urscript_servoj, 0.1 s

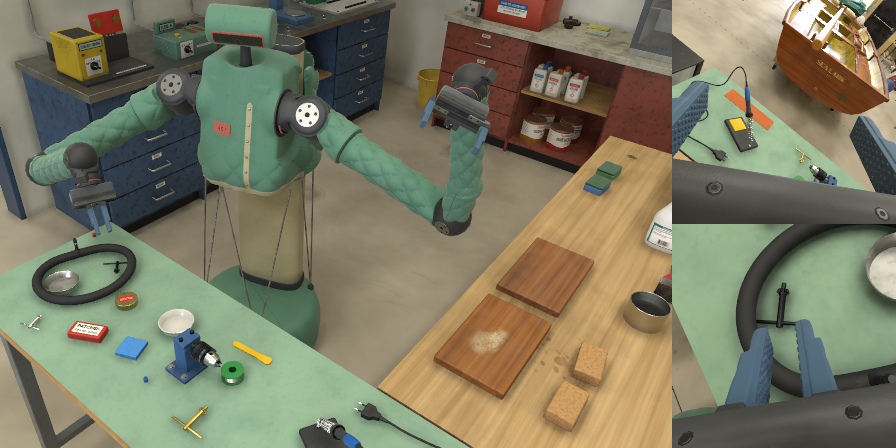R joints 42 49 -35 132 -114 77 13, 661 -143 96, 44 54 -72, 77 -64 0, 20. L joints 34 65 34 110 -109 83 23, 589 733 535, 98 -2 -20, 4 -95 32, 110. Torso joints 564. Base. Camera 1714 840 1052, -79 -24 -57, -33 94 6
servoj([0.7395, 0.8551, -0.6131, 2.3027, -1.9871, 1.3388, 0.2189]) # right
rq_move(210) # right
servoj([0.5873, 1.1422, 0.5943, 1.9124, -1.9107, 1.4535, 0.4063]) # left
rq_move(0) # left
set_torso([0.564])
set_base([0.000, 0.000, 0.0000])

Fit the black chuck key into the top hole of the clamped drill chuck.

servoj([0.7330, 0.8574, -0.6190, 2.3077, -2.0115, 1.3465, 0.2464]) # right
